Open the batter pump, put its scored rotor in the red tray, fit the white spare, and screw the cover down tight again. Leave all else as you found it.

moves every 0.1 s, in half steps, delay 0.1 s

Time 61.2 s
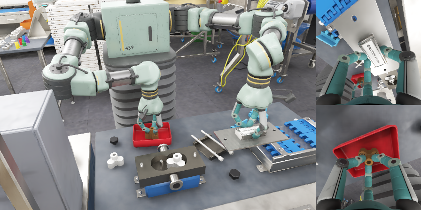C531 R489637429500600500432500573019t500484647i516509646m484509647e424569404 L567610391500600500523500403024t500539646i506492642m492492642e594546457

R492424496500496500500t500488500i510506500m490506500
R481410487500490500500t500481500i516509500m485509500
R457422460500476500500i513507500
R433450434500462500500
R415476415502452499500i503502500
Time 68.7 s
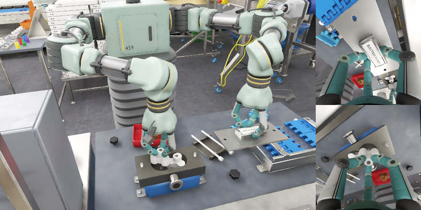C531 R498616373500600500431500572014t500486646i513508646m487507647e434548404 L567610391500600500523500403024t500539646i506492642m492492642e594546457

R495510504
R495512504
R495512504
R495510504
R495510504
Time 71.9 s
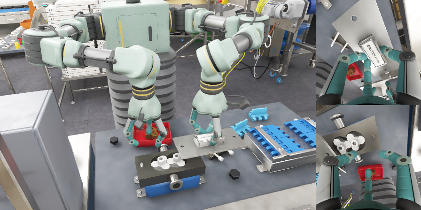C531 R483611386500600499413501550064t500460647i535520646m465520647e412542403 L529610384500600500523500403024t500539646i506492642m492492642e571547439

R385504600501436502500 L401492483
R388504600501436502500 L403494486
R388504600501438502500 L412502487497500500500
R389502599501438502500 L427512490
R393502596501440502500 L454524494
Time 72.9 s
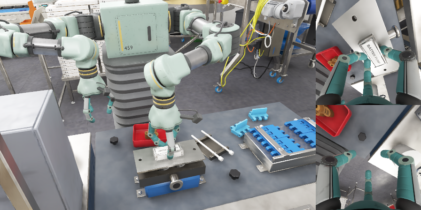C531 R438613425500600499406500466067t500459647i536520646m464521647e369539419 L503617379502600499523499403024t500539646i506492642m492492642e551552431

hold
hold
hold
hold
hold
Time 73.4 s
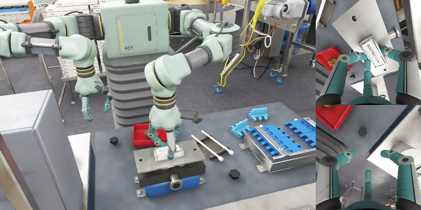C531 R437613426500600500407500464067t500459647i536520646m464521647e369539419 L503617379502600499523499403024t500539646i506492642m492492642e551552430

R504498505
R505498503 L504492505
hold
hold
L504492505
hold
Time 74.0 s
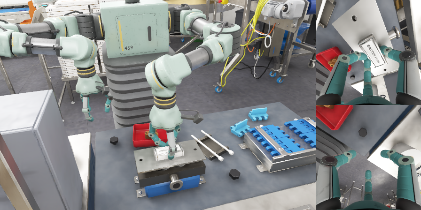C531 R438613425500600500407500464067t500459647i536520646m464521647e370540419 L503617379502600499523499403024t500539646i506492642m492492642e551552431

hold
L500492503500500500500
L501492502504500502500
R503496503 L502494499508502504500
L503500500
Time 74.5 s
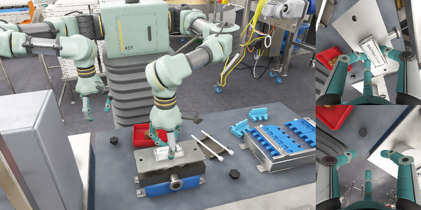C531 R438613426500600500407500464067t500459647i536520646m464521647e370540419 L503617379501600502523502403024t500539646i506492642m492492642e551552430

L501504502
L501506504
L501504504
L501504504
L501504504
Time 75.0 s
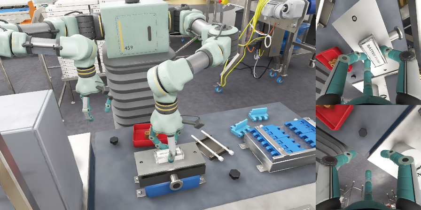C531 R438613425500600500407500464067t500459647i536520646m464521647e370539419 L503620379500600503522503403024t500539646i506492642m492492642e550553430

L503506503
L503506503
L503504503
hold
L501492504
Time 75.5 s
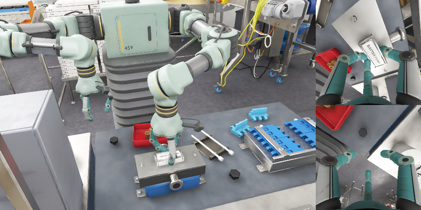C531 R438613426500600500407500464067t500459647i536520646m464521647e370539419 L503622379500600503522503403024t500539646i506492642m492492642e550555430

hold
hold
hold
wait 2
R517506499 L501496504500500500500t500477493i500512497m502511496
R535516492 Lt500495499i500503499m500503499
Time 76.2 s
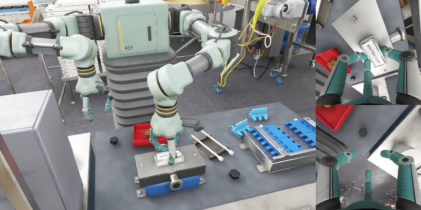C531 R438613425500600500407500464067t500459647i536520646m464521647e371540418 L503622379500600503522503403024t500539646i506492642m492492642e550555430

R557536487 L501494504t500501500i501500500m499500500
R566552482 L503492503t500502500i502499500m498499500
R560572485 Lt500502500i503499500m496499500
R545582489 L501490502t500504500i508497501m492497501
R525574495 L500476503t500510500i526489503m475488503
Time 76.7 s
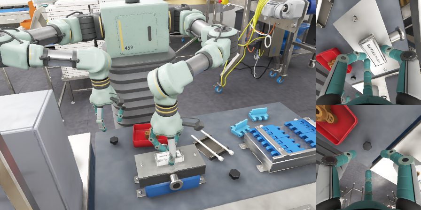C531 R451626422499600500407500464067t500459647i536520646m464521647e385548410 L503621379500600503522503403032t500543646i510490642m488490642e549554430

R510556500 L505456503500496500500t500507500i529487503m473487503
R503530503 L534446503500486500500t500502500i520491502m482492502
R501512504 L568448501499472498500t500496500i508497501m493497501
L602466499499458498500t500494500
L622482498497448500500t500493500
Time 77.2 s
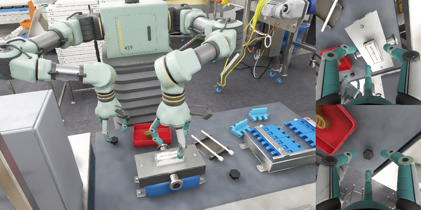C531 R452634421500600500407500464067t500459647i536520646m464521647e387554409 L513612378500600503536502407070t500546647i536479646m465479646e557548432

L632496497497444500500m500500501
L631498496497444500500
L631500496499444498500
L627504497499444498500
L618528499499448498500
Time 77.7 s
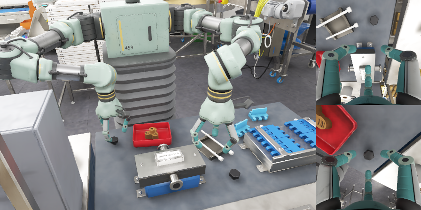C531 R452634421500600500407500464067t500459647i536520646m464521647e386554409 L543612376500600501573501431067t500542647i536480646m464479647e573549440

L600554498497456500500
L567584499499472498500
L534596501
L510588502499496498500
L500566503
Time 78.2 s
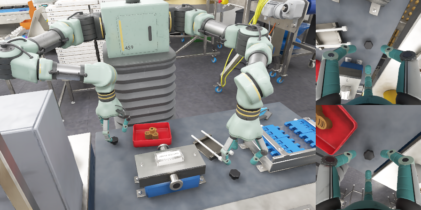C531 R452634421500600500407500464067t500459647i536520646m464521647e386554409 L557629376500600501586500448067t500542647i536480646m464479647e577560443

L497536503
hold
hold
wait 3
R498498501
L498498501
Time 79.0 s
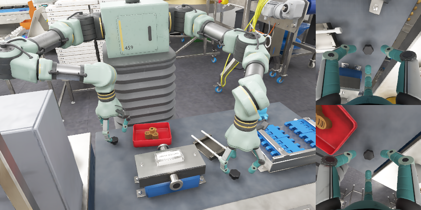C531 R452634421500600500407500464067t500459647i536520646m464521647e386554409 L557634376500600500586500448067t500542647i536480646m464479647e576563443

R498498501
L497498503
R500498500
hold
L500496503
R500508503t500509500i493496500m508496500 L500506503t500492500i493504501m507505500
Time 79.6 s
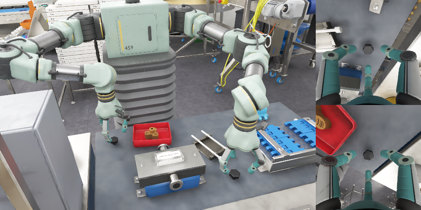C531 R452634421500600500407500464067t500459647i536520646m464521647e386554409 L556634375500600500586500448067t500542647i536480646m464479647e576563443

R498524504t500512500i490494500m511494500 L501522504t500488500i490506501m511507500
R498538504t500513500i490494500m511494500 L501538504t500488500i490506500m511507500
R497544503t500513500i490494500m511493500 L501544504t500488500i489506500m511506500
R497536503t500512500i490494500m511493500 L500536503t500488500i489506500m511506500
R500520503t500506500i490495500m505497500 L500520503500500500500t500498500i497502499m503502499
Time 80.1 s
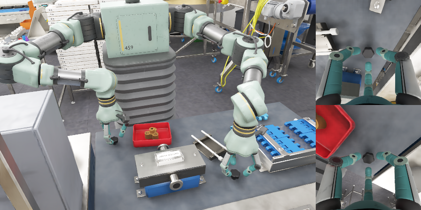C531 R452641421500600500407500464036t500476647i524513647m477513647e387559409 L557641376500600500586500448036t500526647i523487647m477487647e575568443

Rt500501499i495498500m503498499 Lt500494498i491505496m510506496
R500500503t500504498i496498498m506497497 Lt500489495i485509492m516509492
Rt500511496i490494495m514493494 Lt500484493i481511490m519511490
Rt500516493i483490490m520489490
Rt500516493i482489490m521488489
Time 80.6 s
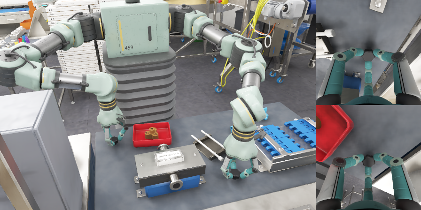C531 R452643421500600500407500464027t500480646i519511647m481511647e387560409 L557643376500600500586500448027t500522646i520489646m482490646e574568443

Lt500486494m517510491
Ri482490490
hold
hold
R500474503 L500476503
R500446503 L500452503
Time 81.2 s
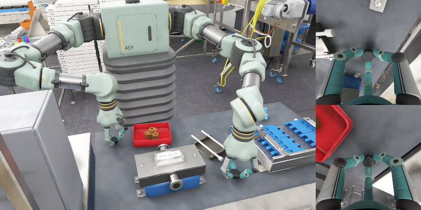C531 R451642421500600500407500464026t500480646i519511646m481511646e387560409 L557642376500600500586500448027t500522646i520489646m482489646e574568443

R501408502 L500420503
R503386500500498500500 L498400504500498500500
R510374487500486500500 L491384505500488500500
R522380467500468500500 L479382507500474500500
R544412433500442500500 L455404508500442500500e488458489
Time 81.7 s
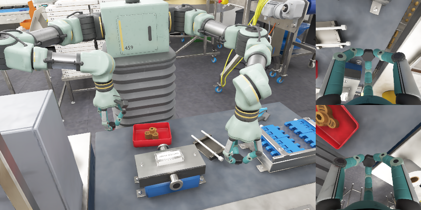C531 R453619418500600500410500457026t500480646i519511646m481511646e386543410 L555621376500600500589500454027t500522646i520489646m482489646e578555443

R562448405500418500500e561442486 L435432509501414502500e479484484
R574478388500404500500e582466480 L421466511501396502500
R576488381500398500500e589474479 L418482510500392500500
R577498383500396500500 L418496513500390500500
R575498384499396498500 L418498513500392500500
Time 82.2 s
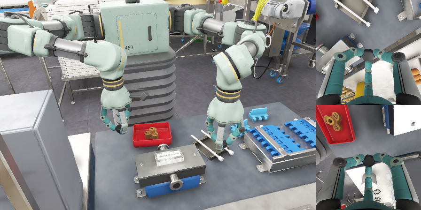C531 R469612394500600501460501408026t500480646i519511646m481511646e402534406 L539612378500600500596500527027t500522646i520489646m482489646e573555440

R572496386497398500500i481490490m519487490 L425496513500396500500
R567498393497404500500 L432502512500408500500
R554510414497424500500 L451514509500432500500
R538524443499448498500 L467524507498456501500i481509491m516511491
R518528472499472498500 L485526504498478501500
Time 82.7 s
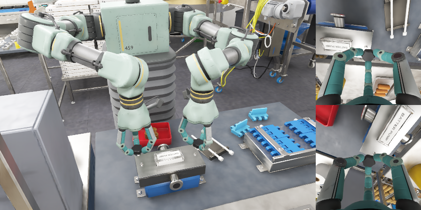C531 R483614372500600501524501403026t500480646i519511646m481511647e422536404 L525615379500600500561499579027t500522646i520489646m482490646e566560437

R505524491 L493520504
R498518501 L498516504
R498514504 L500512503
R498508504 L500508503
hold
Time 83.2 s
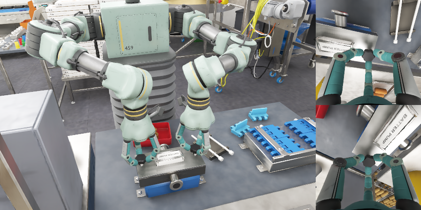C531 R483619370500600500529500404026t500481646i519511646m481511647e424540403 L525619379500600500558500582027t500522646i519489646m482490646e566563437

R500500503
hold
Lt500486493i483510491
R500500503500502500500t500516493i481488489m521487488 L500500503500504500500t500484493i482511491m518511490
R500500503500516500500t500517492i480487488m522487487 L500500503500518500500t500484492i481511490m519511489
R500500503500536500500 L500500503502536499500
R500500500500560500500 L498500504502560499500i480512489m520511489
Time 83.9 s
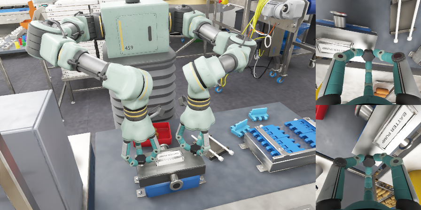C531 R483619370500600500520500402026t500481646i519510646m481511647e424540403 L525619379500600500565500576027t500521646i519489646m482490646e566563437

R500500500500582500500 L498500504500582500500
R500500500500606500500 L498500504500606500500
R500500500499624498500 L498500504500622500500
R498500501499632498500 L498498504500632500500
R498498501499636498500 L498498504500636500500
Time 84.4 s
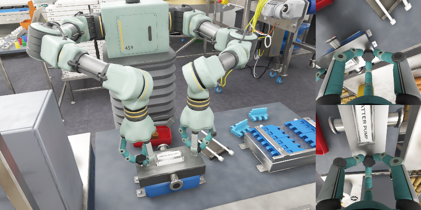C531 R484619370500600500444500417026t500480646i519510646m482511646e423541403 L524619379500600500600500506027t500522646i519489646m481490646e566558437

R498498501500636500500 L501498504502636499500
R498498501500636500500 L501498504502636499500
R498498501500636500500 L501498504500634500500
R497498503500636500500 L501498504500634500500
R497498503500636500500i478489488m521486488 L501498504500634500500i481512490
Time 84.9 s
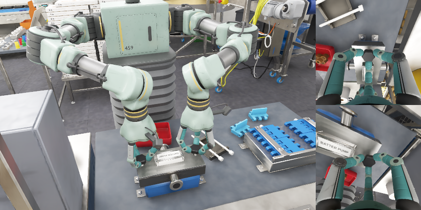C531 R484619370501600500400501509026t500480646i519510646m482511646e423543403 L524619380500600500554500416027t500522646i519489646m481490646e566552436

R497498503500634500500 L500498503500636500500
R498498504500634500500 L501498504500636500500
R498498504500634500500e502524499 L501498504500636500500
R498498504501636502500 L500498503499634498500
R498498504501636502500 L500498503500634500500e493496498
